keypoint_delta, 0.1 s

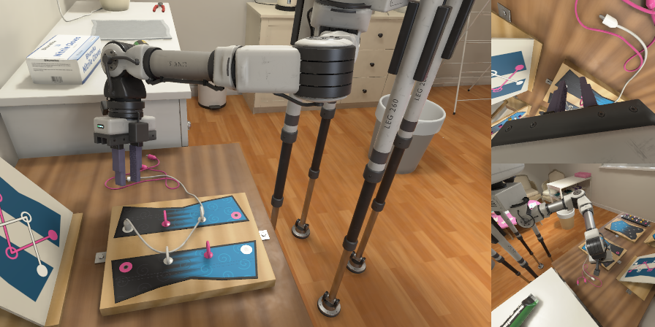R -210 426 533, 1 92 -38, 55 32 78, 26. Base. Camera 505, 4 58 82, 100 -6 0

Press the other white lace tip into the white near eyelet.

R512500515477505514458506524 B500500500
